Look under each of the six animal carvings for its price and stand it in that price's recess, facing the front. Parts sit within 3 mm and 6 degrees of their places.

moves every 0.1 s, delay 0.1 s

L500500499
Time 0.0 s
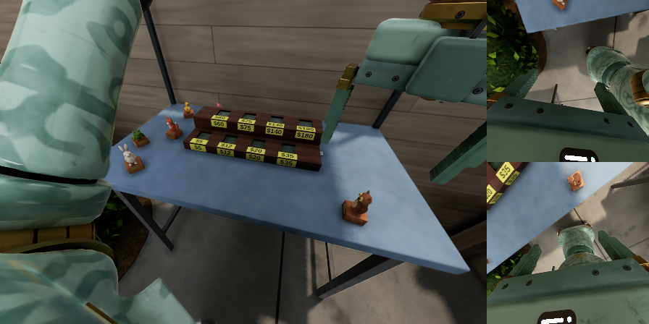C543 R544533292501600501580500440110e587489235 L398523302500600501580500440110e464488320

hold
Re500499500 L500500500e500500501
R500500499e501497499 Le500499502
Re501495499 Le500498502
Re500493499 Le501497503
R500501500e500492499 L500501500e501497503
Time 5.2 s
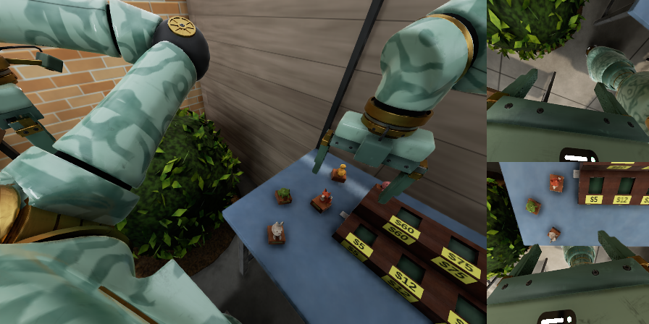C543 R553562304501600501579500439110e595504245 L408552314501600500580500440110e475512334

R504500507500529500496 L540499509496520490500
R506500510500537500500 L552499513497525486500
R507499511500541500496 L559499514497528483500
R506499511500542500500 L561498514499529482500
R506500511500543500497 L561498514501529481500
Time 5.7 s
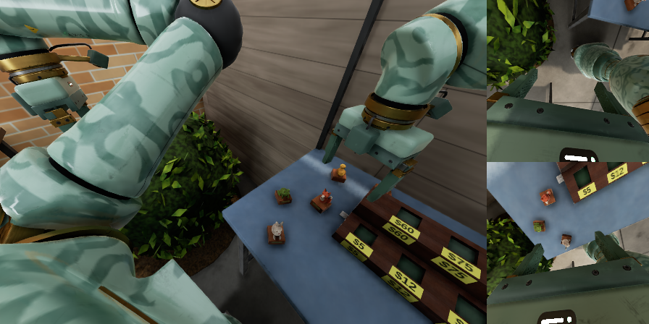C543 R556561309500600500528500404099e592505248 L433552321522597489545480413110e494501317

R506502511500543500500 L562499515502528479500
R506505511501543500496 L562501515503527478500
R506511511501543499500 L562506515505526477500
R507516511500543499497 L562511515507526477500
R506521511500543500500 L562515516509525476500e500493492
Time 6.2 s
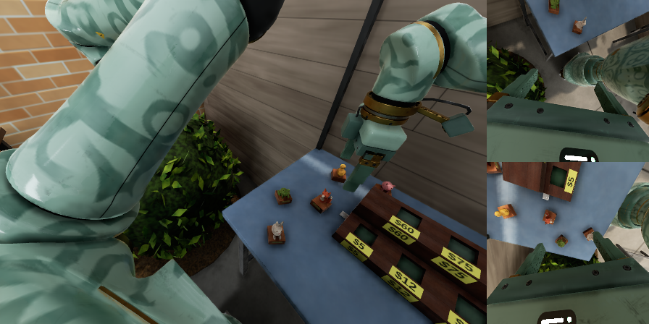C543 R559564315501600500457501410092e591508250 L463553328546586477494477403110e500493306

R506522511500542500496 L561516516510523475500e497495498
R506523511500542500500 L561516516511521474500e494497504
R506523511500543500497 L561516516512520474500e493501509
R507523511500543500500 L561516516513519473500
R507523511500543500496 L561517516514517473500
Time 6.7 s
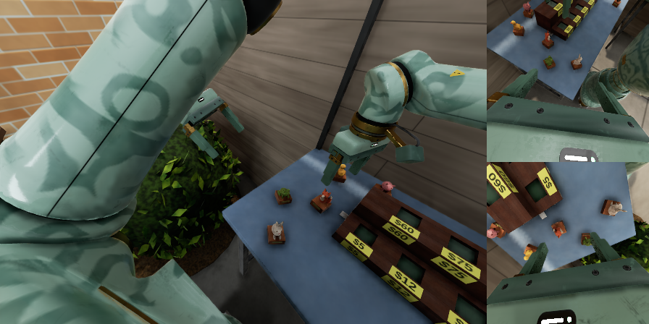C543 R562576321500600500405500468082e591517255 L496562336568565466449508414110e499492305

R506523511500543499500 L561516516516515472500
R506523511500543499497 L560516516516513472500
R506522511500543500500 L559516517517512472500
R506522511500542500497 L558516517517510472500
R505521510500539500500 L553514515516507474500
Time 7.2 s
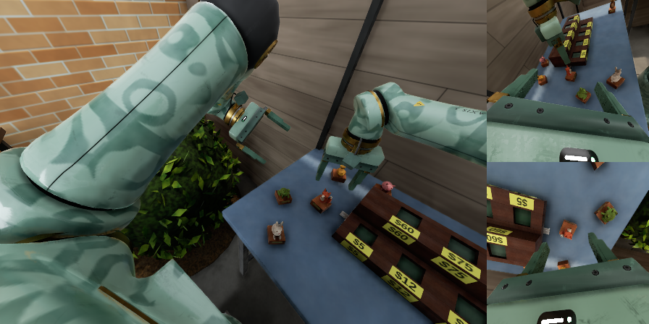C543 R566589327500600500411500546075e588527259 L528570345582538458443557440110e500503314

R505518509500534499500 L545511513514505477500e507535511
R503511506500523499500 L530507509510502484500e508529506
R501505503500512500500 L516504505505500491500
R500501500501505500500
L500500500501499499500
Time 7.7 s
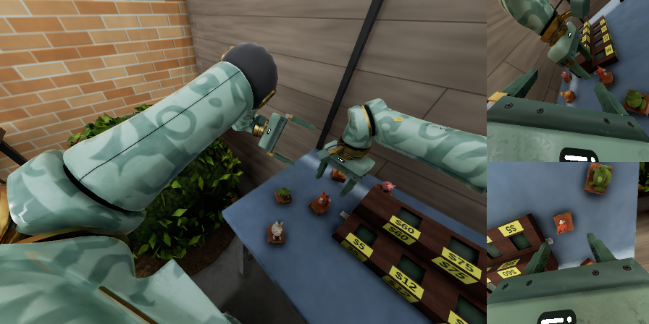C543 R568597331500600500446500584072e584533261 L548576351588518456463584460110e502518320

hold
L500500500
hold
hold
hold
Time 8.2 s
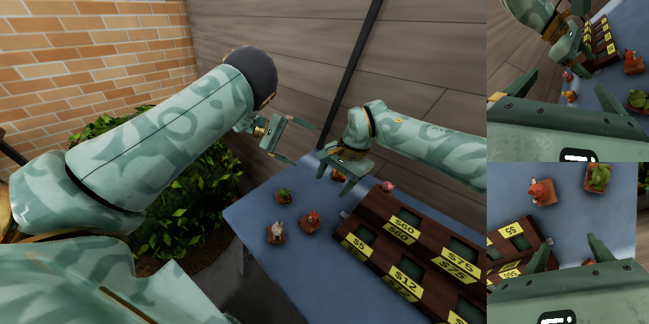C543 R568597331500600500447500585072e585534261 L549576351588518457464584460110e503519320

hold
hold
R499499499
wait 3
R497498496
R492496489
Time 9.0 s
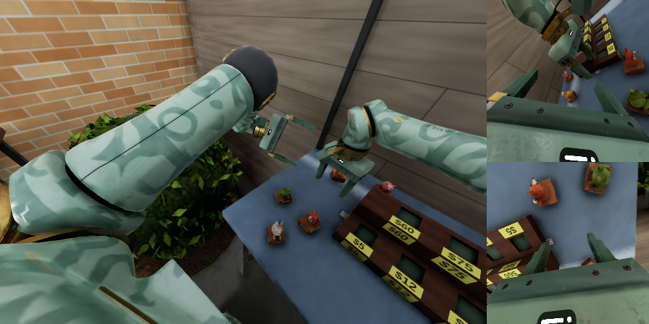C543 R568597331500600500447500585072e585533261 L549576351588518457464584460110e503519320

R483494476e518496489
R474495464499499500500e522496485
R472505461
R475519465499499500500
R483532477
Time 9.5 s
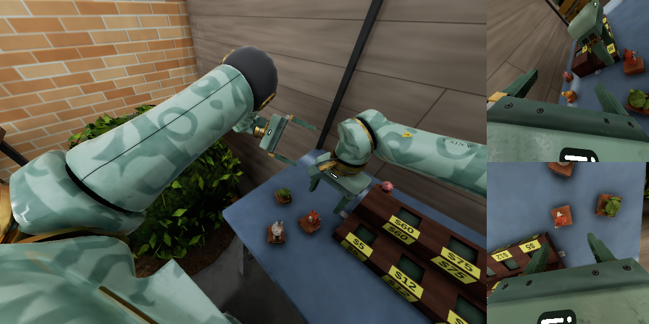C543 R556599315500600500446500584072e595533255 L549576351588518457464584460110e503519320

R492540489
R497542496
R499537499
R500525500
R500513499
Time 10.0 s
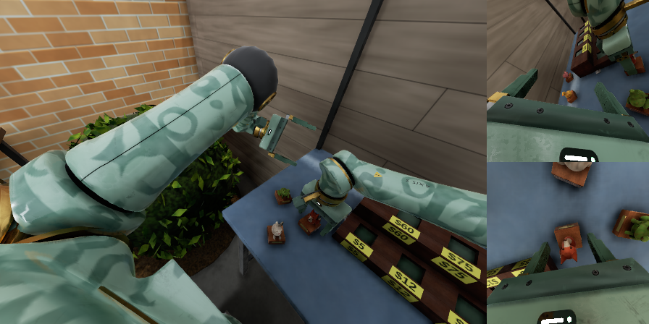C543 R554618312500600499446501584072e595544255 L549576351588518457464584460110e503519320

R499505499
hold
R500499500
R500499500500500500485
hold
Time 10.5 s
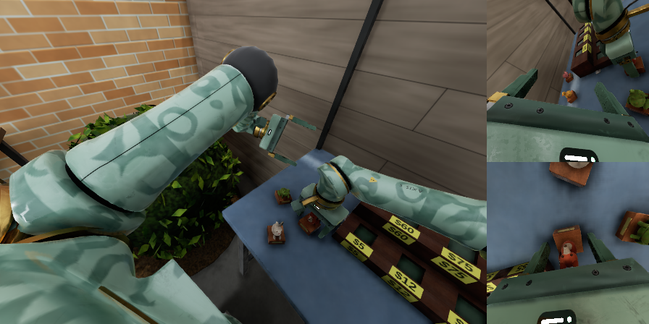C543 R554620312500600500446500584072e594546255 L549576351588518457464584460110e503519320

hold
hold
R500499499500500500478
hold
hold
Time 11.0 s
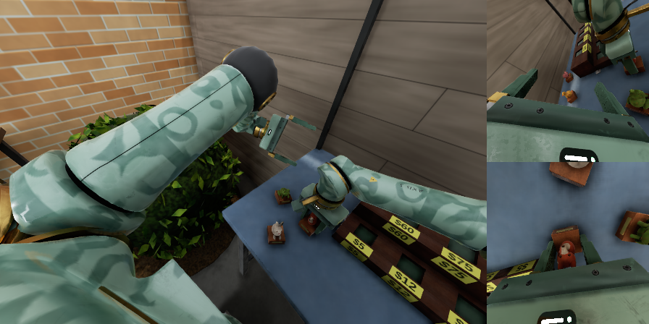C543 R554620312500600499446501584046e594546255 L549576351588518457464584460110e503519320

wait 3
R500495500
R500488500
R501474501501500501500
R502461503503500503500
R509452510509500508500
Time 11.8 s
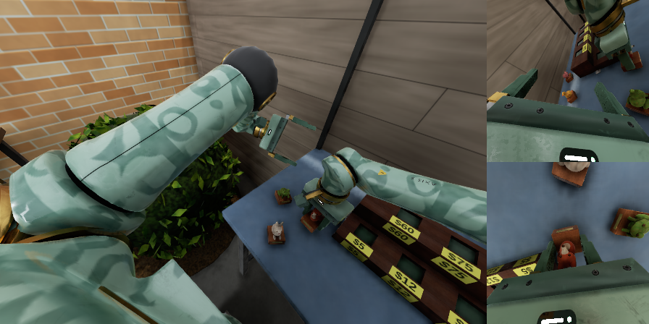C543 R554612312499600501446499584046e595543255 L549576351588518457464584460110e503519320

R515448517516499514500
R521445523521499520500
R524444526524499522500
R524447526524499522500
R522452524522500519500
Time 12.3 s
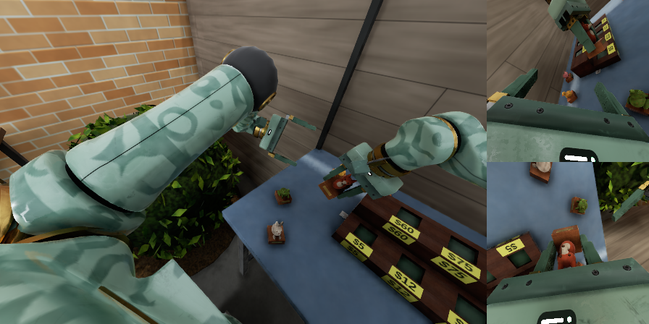C543 R564584323469589533451456575046e609539241 L549576351588518457464584460110e503519320

R516466516516500513500
R509481509509500508500
R503492504
hold
hold
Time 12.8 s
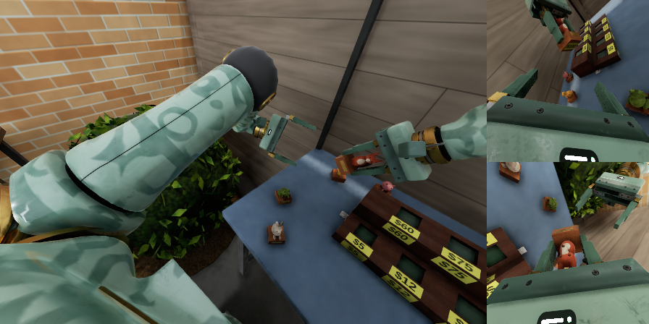C543 R570571330454574548461434564046e614544234 L549576351588518457464584460110e503519320

R499500499501500500500
hold
hold
R503499496499500499500
R509500492498500498500
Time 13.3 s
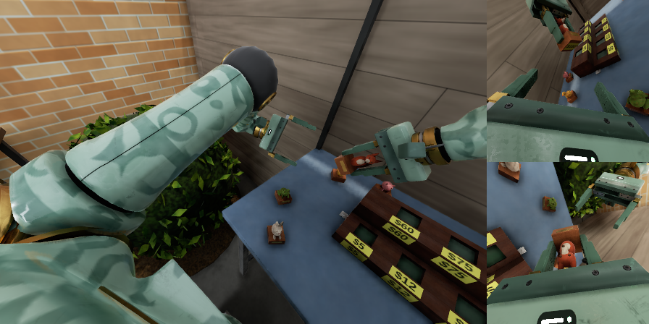C543 R570572329454574549461434564046e614544234 L549576351588518457464584460110e503519320

R521500481497500497500
R532501470495499495500
R542501462493499493500
R546500459492499492500
R549500457492498492500
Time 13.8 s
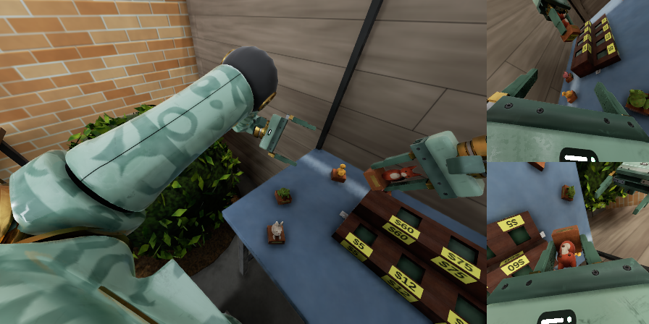C543 R586572316461582542455443569046e620540224 L549576351588518457464584460110e503519320

R549501456492498492500
R549501456492499492500
R549500457492499492500
R549500457492499492500
R550501457492498492500
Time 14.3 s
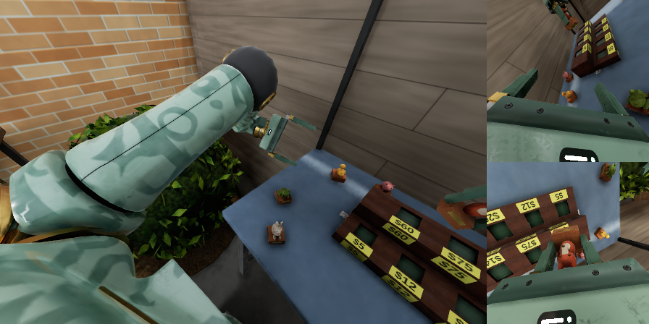C543 R613573293473592530446460574046e625534207 L549576351588518457464584460110e503519320

R550501457492498492500
R549500457491499492500
R549500456491499492500
R550501456492499492500
R550506456492499492500
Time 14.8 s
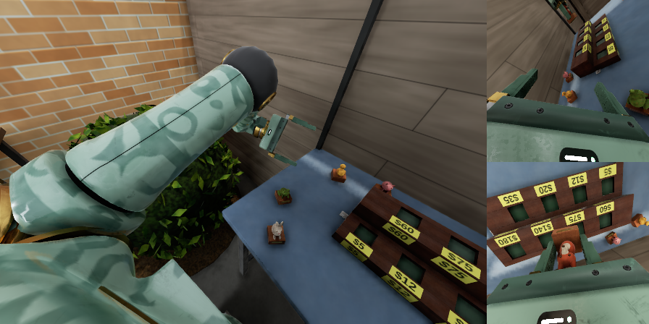C543 R639573270485598515440479577046e626529194 L549576351588518457464584460110e503519320

R550514457492499492500
R548526459492499492500
R543535463493499493500
R531537474495499495500
R518534484497499496500
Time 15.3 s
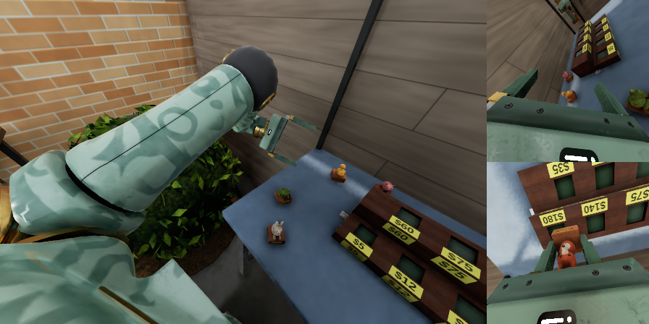C543 R664586249497600502437497578046e626531187 L549576351588518457464584460110e503519320

R508523493
R502511498
R499504500
R499501500
hold
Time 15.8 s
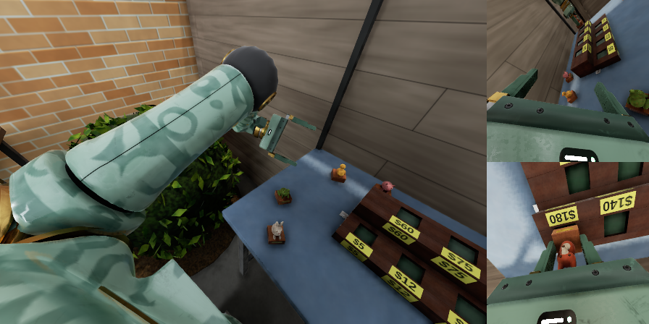C543 R667595247500600500436500577046e626535186 L549576351588518457464584460110e503519320

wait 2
R500500500
R501502500
R501504500
R501504500
R501504500
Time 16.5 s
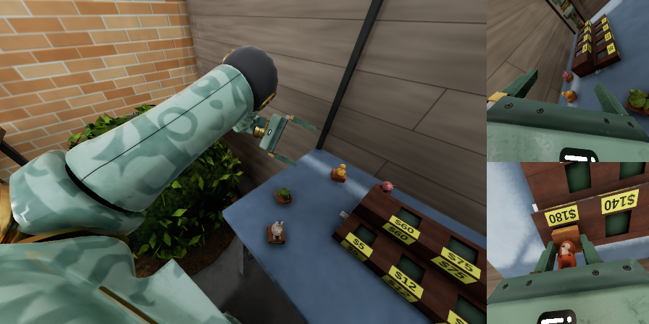C543 R668596247500600500436500577046e626535187 L549576351588518457464584460110e503519320

R501504499
R500504499
R500504499
R499504500
R499504500
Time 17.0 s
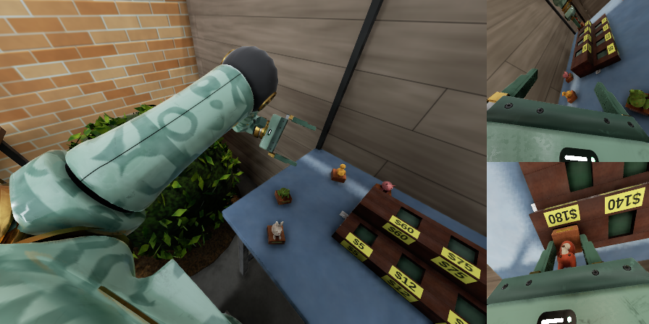C543 R668599247500600500436500577046e626537187 L549576351588518457464584460110e503519320

R500504500
R500504499
R499504499
R499504500
R500503500
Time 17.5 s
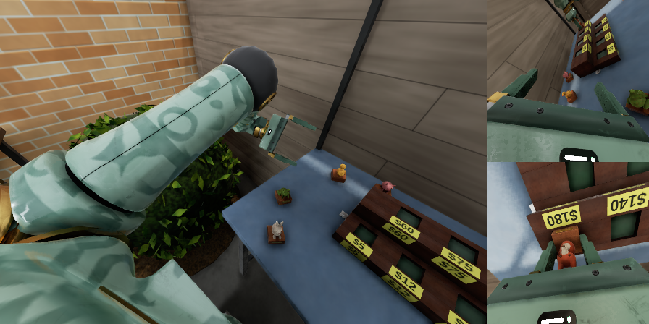C543 R668601247500600500437500577046e626538188 L549576351588518457464584460110e503519320

hold
R500502499500500500500
hold
hold
R500499500
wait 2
